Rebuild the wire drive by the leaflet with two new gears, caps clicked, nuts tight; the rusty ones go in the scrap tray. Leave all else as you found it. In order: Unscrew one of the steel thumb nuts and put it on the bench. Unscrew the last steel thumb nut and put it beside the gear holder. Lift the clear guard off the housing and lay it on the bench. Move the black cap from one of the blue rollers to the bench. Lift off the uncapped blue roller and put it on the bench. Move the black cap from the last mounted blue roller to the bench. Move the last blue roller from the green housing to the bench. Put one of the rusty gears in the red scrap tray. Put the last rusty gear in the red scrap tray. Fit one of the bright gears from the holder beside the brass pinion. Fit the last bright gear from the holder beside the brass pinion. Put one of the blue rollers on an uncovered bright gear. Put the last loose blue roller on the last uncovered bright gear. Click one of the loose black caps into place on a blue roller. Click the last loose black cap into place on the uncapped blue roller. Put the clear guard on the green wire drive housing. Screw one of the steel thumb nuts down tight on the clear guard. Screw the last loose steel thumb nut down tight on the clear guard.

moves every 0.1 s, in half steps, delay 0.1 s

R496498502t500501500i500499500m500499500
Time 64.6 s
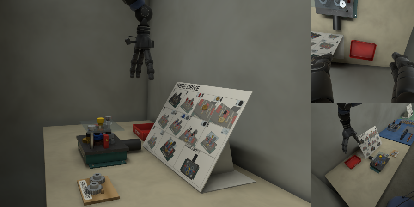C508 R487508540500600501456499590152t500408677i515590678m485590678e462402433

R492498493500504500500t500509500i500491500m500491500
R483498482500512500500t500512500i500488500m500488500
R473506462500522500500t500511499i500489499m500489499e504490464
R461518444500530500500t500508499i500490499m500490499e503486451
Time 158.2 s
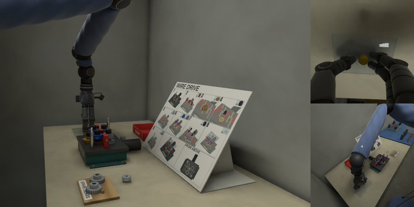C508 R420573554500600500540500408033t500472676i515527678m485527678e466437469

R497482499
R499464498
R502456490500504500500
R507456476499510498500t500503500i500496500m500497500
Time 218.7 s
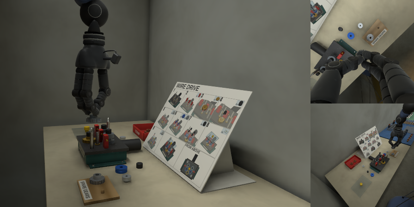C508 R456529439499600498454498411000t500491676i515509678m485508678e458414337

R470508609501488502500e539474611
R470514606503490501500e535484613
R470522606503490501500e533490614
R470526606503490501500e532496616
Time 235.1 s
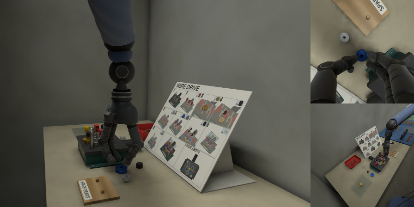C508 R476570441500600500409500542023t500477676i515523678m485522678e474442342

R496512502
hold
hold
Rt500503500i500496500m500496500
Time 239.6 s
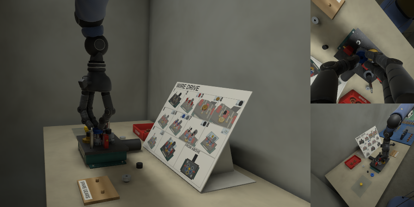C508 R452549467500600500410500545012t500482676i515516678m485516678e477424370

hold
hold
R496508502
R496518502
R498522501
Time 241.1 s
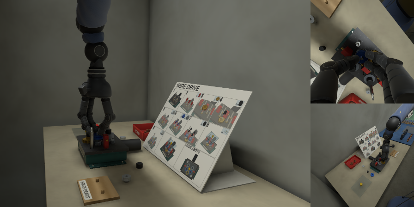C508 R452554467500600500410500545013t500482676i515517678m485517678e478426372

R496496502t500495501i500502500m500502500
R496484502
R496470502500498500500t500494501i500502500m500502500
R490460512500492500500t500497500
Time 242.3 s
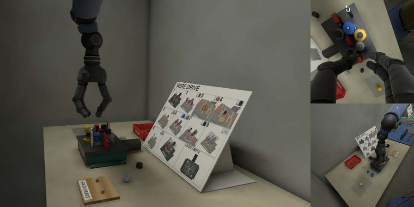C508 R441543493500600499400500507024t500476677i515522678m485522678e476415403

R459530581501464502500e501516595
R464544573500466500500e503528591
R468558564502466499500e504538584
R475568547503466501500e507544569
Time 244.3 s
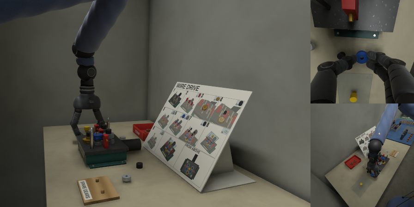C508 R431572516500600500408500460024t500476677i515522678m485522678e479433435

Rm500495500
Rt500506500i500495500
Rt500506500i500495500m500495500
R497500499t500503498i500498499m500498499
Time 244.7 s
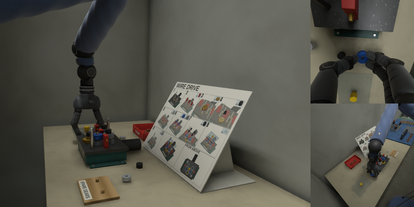C508 R431572516500600500408500460017t500480677i515519678m485519678e479433435

Rt500508496i500494497m500494497
Rt500511495i500491496m500490496
Rt500512495i500490496m500489496
hold
hold
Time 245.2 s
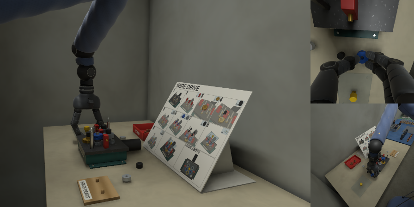C508 R431572516500600500408500460013t500483675i515518678m485518678e479433435

R498488501500498500500
R498474501500496500500e494480489
R497456499500488500500e489464483
R498442496500478500500
R502426492500468500500
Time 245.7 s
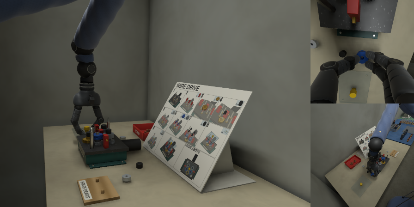C508 R431566516500600500411500454013t500483675i515518678m485518678e476426432

R505418484498464501500
R510418472498462501500e483442446
R516422462500460500500e484444432
R521434450500460500500e489456420
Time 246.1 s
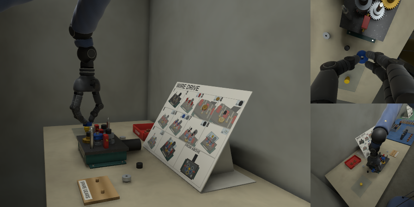C508 R433549511500600500426500432013t500483675i515518678m485518678e473413420

R526448439498462501500e493470415
R531466431498462501500e498480411
R531480427499462498500
R531494427499462498500
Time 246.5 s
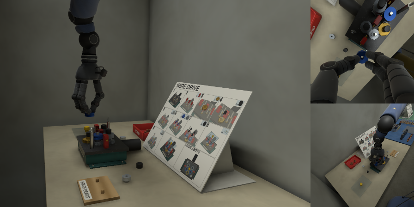C508 R439540497499600501449500414013t500483675i515518678m485518678e471408402

R528504433498466501500
R521512450498474501500
R513512468499482498500e503508467
R505510484499490498500e501506486
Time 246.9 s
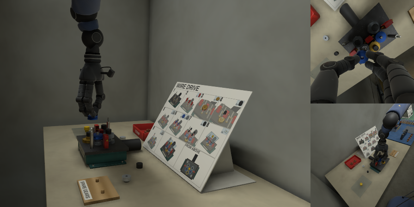C508 R444542485499600501469500405013t500483675i515518678m485518678e472410390

R500506496e503506496
hold
hold
hold
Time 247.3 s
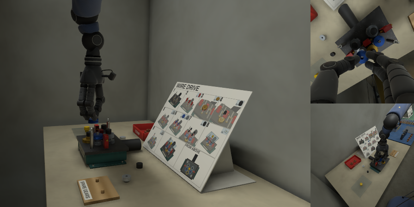C508 R445543483500600500472500404013t500483675i515518678m485518678e473410389

R496508502
R496518502
R496520502
R498514501
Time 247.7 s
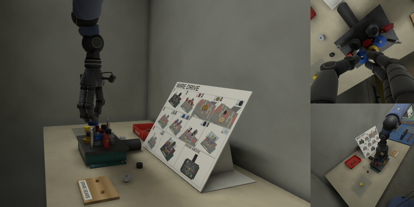C508 R445547483500600500472500404013t500483675i515518678m485518678e474413391

R496512500
R496510500
hold
hold
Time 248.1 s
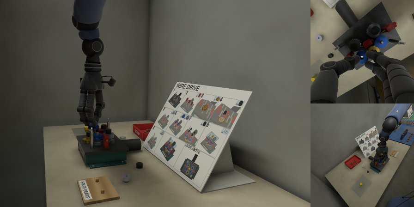C508 R445549483500600500472500404013t500483676i515518678m485518678e475414392

hold
R498508501
R498518501
R498522501
R496516502
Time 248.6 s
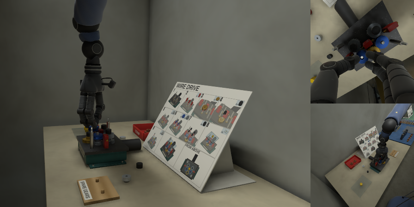C508 R445552483500600500472500404013t500483676i515518678m485518678e476417393

hold
R496500500e499500498
hold
hold
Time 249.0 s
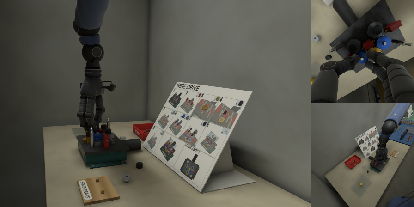C508 R445554483500600500472500404013t500483676i515518678m485518678e476417393

R498498501
hold
hold
hold
hold
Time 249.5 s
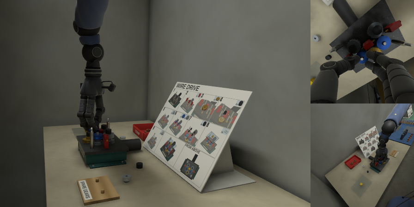C508 R445553483500600500472500404013t500483676i515518678m485518678e476417393

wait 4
Rt500510496i500491497m500491497
Rt500504498i500496498m500496498
R498490501t500498501i500501500m500501500
R498478501t500496501
R496462509t500493501i500505501m500505501
R495452521498500501500
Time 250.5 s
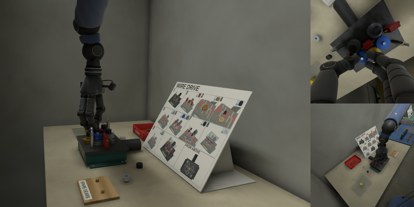C508 R445551484500600501472500404016t500480676i515519678m485519678e475414392

R497450545t500497500m500503500
R500454572496502500500i500501500e484472560
R499468591496502500500e485478587
R496486599496502500500e490494596
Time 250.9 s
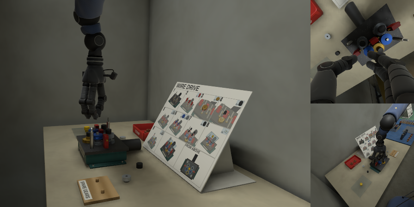C508 R445541495499600499471498404024t500476676i515522678m485522678e472408404

R498510598498502501500e497512597
R500530593498502501500
R498552578498502501500
R495572564498502501500
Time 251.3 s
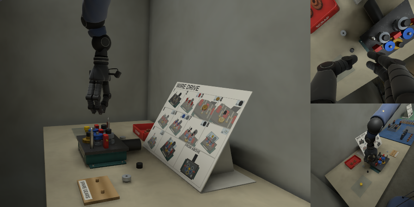C508 R446545515498600496470495405024t500476676i515522678m485522678e471413426

R497580545
R498582526499502498500e514556552
R499570512499502498500e511544537
R497550504
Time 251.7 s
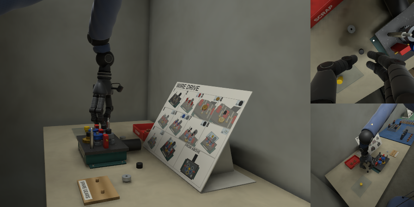C508 R446562523497600493468493405024t500476676i515522678m485522678e474424438

R496528502
hold
hold
R497500499
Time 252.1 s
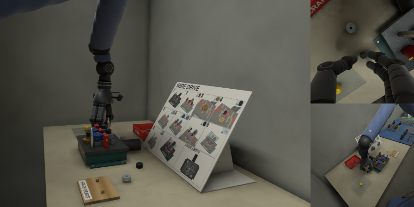C508 R446567523498600494468493405024t500476676i515522678m485522678e475426439

R496510497
R496520497
R495524498
R496526500
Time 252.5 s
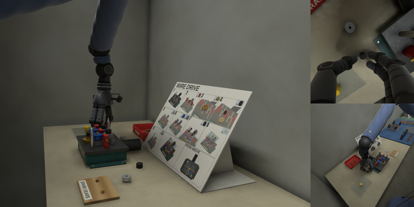C508 R446570523498600494468493405024t500476676i515522678m485522678e476429440

R498520501
R498514501
R498508501
hold
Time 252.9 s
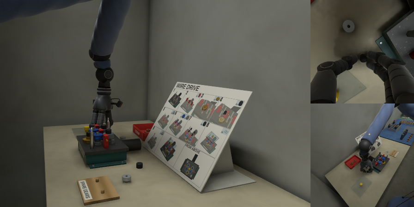C508 R446574523498600494468494405023t500477676i515522678m485522678e476431441

Rt500503501i500495500m500495500
R496504497
Rt500503501i500495500m500495500
Rt500504500i500495500m500495500
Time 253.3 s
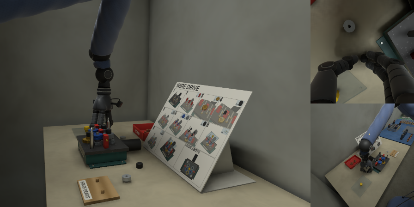C508 R446574523498600495468495405018t500478677i515518678m485518678e477431440

Rt500505500i500495500m500495500
Rt500505500i500495500m500495500
Rt500506500i500495500m500495500
Rt500501500i500494500m500495500
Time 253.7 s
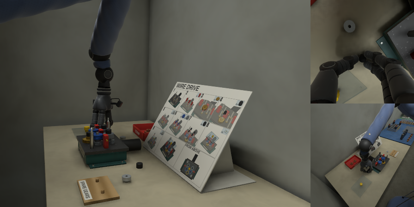C508 R446574523498600495468495405011t500480677i515513678m485513678e477431440

Rt500503499i500499499m500499499
Rt500511496i500494497m500494497
Rt500519492i500489494m500489494
Rt500524489i500485493m500485493
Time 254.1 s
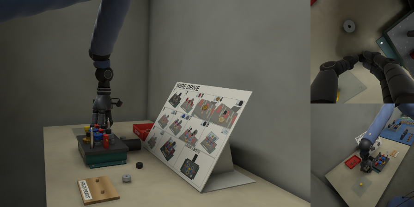C508 R446574523498600495468495405008t500481677i515511678m485511678e477431440

Rt500522490
Rt500520491
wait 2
R496490497
R496472497
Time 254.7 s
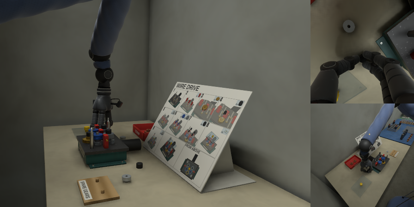C508 R446574523498600494468494405006t500483676i515511677m485511677e476431440

R497444499498502501500e488464486
R497422495e483448477
R497402486
R499394473498502501500
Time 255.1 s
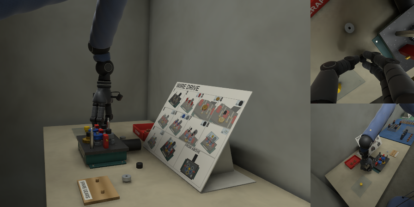C508 R445562522498600494467493406006t500483676i515511677m485511677e473421435

R499400455498504501500
R500412436e488446418
R499436417500502500500e493458406
R498462402e500476398
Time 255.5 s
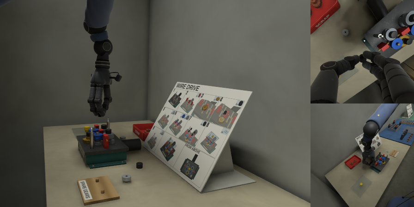C508 R446542511498600494466494406006t500483676i515511677m485511677e471409417

R498492394498502501500e510498400
R500512398e513512409
R499524421498502501500
R497526447
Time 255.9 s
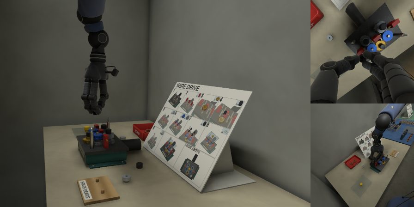C508 R445541490497600495465494407006t500483676i515511677m485511677e472410398

R497522472497502499500
R497512490
R497504499
R496500502
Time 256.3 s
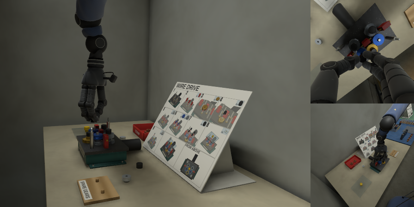C508 R445546484497600494464493407006t500483676i515511677m485511677e474412396

hold
hold
R497508499
R497520499
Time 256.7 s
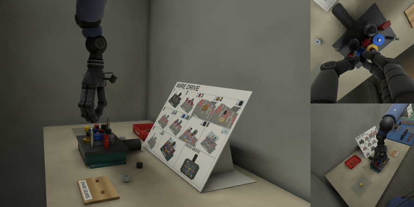C508 R445547484497600494464493407006t500483676i515511677m485511677e474412396

R497522499
R498518501
R496512502
R496510500
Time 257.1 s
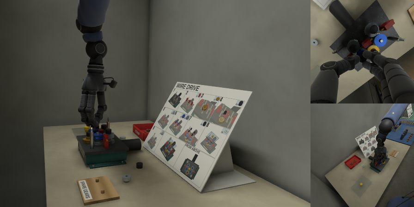C508 R445551484497600494464493407006t500483676i515511677m485511677e476415398

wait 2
R498498501
hold
Rt500523489i500482491m500483492
R498502501t500526487i500479490m500480490e500500500
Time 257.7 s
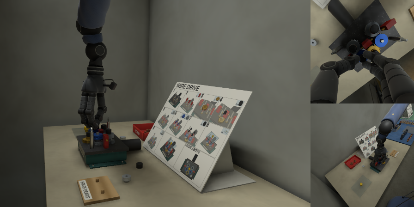C508 R445552484497600494464493407005t500483676i515511677m485511677e476416398

R496506502t500527487m500479490
R496508502i500479490
R498510501
R498510501
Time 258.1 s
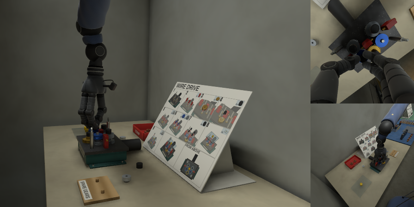C508 R445553484498600494464493407005t500484676i515510677m485510677e476416399

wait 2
R497504499
R496500500t500520491i500483492m500484493
Rt500507497i500494498m500494498
Rt500499500i500501500m500501500
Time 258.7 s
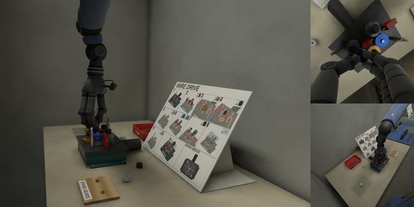C508 R445553484498600494464493407005t500483676i515511677m485511677e476416399

Rt500498500i500502500m500502500
Rt500498500i500503500m500503500
Rt500497500i500504500m500504500
R498500501
Ri500503500m500503500
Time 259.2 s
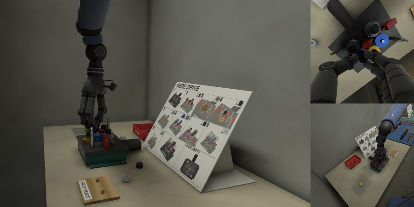C508 R445553484497600494464493407014t500479676i515515677m485515677e476416399

R496494502t500501500m500501500
R496480502t500502500
R499466498t500499500i500505500m500504500
R516462487500508500500m500505500
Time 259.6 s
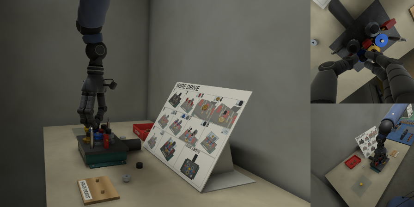C508 R445549484497600494464493407015t500479676i515517677m485517677e475414397

R535468472500518500500t500497501i500505501m500505501
R560476455500526500500e495502423
R580482442500532500500e495508410
R590490434500536500500e496518407
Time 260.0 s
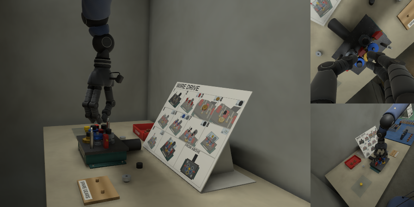C508 R457544475496600495448494415023t500477677i515522678m485521678e474414381

R589500433497538499500m500501500e500526414
R590508434497538499500e501532420
R585518439499536498500e502536431
R583536438499536498500e505542436
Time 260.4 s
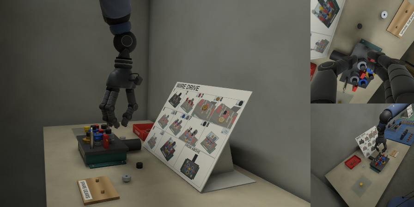C508 R474546462494600496429493430023t500476677i515522678m485522678e473418368

R576550444499536498500
R562568456498536496500
R544580468498532496500
R521568484499524498500e521564484
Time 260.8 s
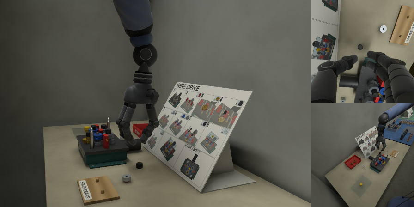C508 R490560450493600497412492453023t500476677i515522678m485522678e476431356

R506548494501516497500e518564483
R497524499501508497500e511542492
Re504518495
hold
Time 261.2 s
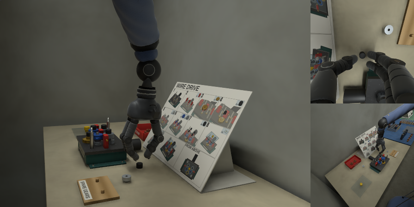C508 R491567449493600497409493460023t500476677i515522678m485522678e478439354

hold
R499510503
R499522503
R497528504
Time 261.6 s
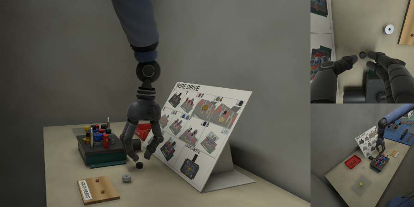C508 R491570449493600497409493460023t500476677i515522678m485522678e479440355

R497524504
R496520502
R497514499
hold
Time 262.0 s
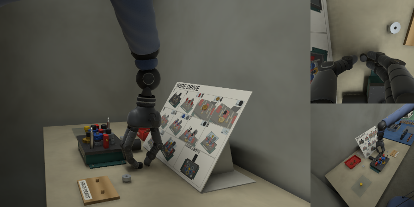C508 R491574450494600498409493460023t500477676i515522678m485522678e480443355

Rt500505500i500495500m500495500
R497504499
Ri500495500m500495500
Rt500505500i500495500m500495500
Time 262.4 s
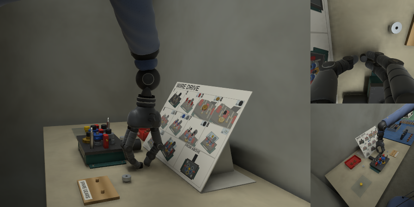C508 R492574450494600498409494459016t500479677i515517678m485518678e480443355

Rt500505500i500495500m500495500
Rt500505500i500495500m500495500
Rt500503500i500495500m500495500
Rt500505498i500497499m500497499
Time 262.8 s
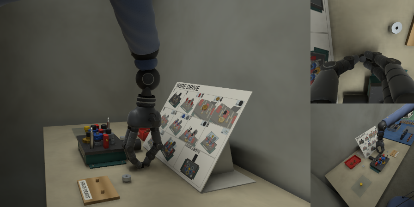C508 R492574450494600498409494459010t500481677i515513679m485514679e480443355

Rt500513494i500492496m500492496
Rt500521491i500487494m500487494
R495504498t500522490i500485493m500485493
hold
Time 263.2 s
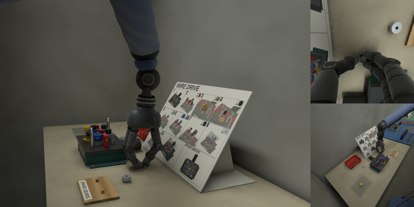C508 R492574450494600498409494459006t500484676i515511677m485512677e480443355

hold
R495490498498502501500
R495476498498504501500
R495454503500512500500
R491438505500520500500e487474489
